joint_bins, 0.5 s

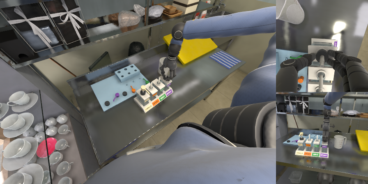R joints 112 70 -127 115 -71 -1 -61, 610 -505 163, 1 0 -100, -97 -25 -1, 33, tips 0 -30 177, 15 26 177, -15 25 178. Torso joints 844. Head -24 53. Camera 123 -39 801, 55 -23 -80, -40 -92 0

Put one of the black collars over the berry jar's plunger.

135 128 126 129 125 132 129 71 128 117 130 128 137 129 128 137 130 128 128 128
